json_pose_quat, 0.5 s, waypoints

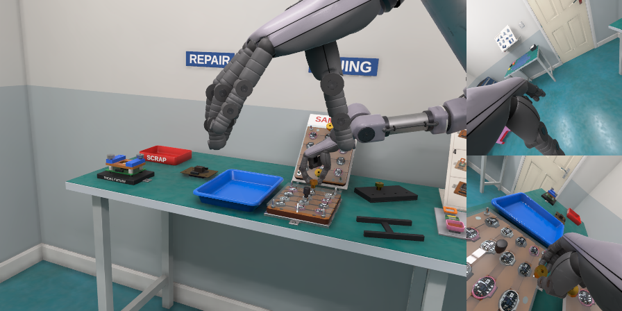R 422 -525 57, -1 1 -100, 93 -37 -1, 14, tips 10 33 123, 22 64 125, 5 61 124, -12 43 56, -28 40 51. L 579 258 347, 0 0 -100, -100 0 0, 96, tips 15 12 123, 26 -105 124, 5 -106 125, -16 -106 122, -40 -102 103. Base. Camera 604 624 421, 6 -97 -25, -100 -7 4
{"right": {"position": [0.422, -0.525, 0.057], "rotation": [0.006, -0.827, -0.562, 0.002], "gripper": 0.014, "thumb": [0.010, 0.033, 0.123], "index": [0.022, 0.064, 0.125], "middle": [0.005, 0.061, 0.124], "ring": [-0.012, 0.043, 0.056], "little": [-0.028, 0.040, 0.051]}, "left": {"position": [0.579, 0.258, 0.347], "rotation": [0.000, 0.707, -0.707, 0.000], "gripper": 0.096, "thumb": [0.015, 0.012, 0.123], "index": [0.026, -0.105, 0.124], "middle": [0.005, -0.106, 0.125], "ring": [-0.016, -0.106, 0.122], "little": [-0.040, -0.102, 0.103]}, "base": [0.000, 0.000, 0.000]}

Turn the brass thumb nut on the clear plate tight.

{"right": {"position": [0.424, -0.524, 0.059], "rotation": [0.005, -0.890, -0.455, 0.003], "gripper": 0.000, "thumb": [0.025, 0.071, 0.102], "index": [0.020, 0.041, 0.115], "middle": [0.005, 0.048, 0.118], "ring": [-0.012, 0.042, 0.056]}, "base": [0.000, 0.000, -0.001]}
